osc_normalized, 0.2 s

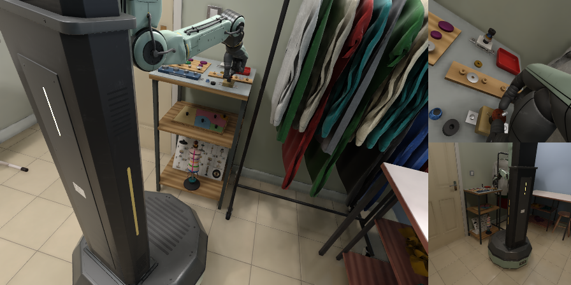R 515 -28 856, 0 0 -100, 100 9 0, 10, tips 23 35 129, 24 75 131, 8 54 76, -13 51 67. Base. Camera -347 -454 1209, 71 37 -60, 54 -83 13

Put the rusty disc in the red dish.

[0.000, 0.000, 0.039, 0.000, 0.000, 0.000, 1.00, 0.000, 0.000, 0.000, 0.000, 0.000, 0.000, 0.000, 0.000, 0.000, 0.000, 0.000, 0.000, 0.000, 0.000, 0.000]
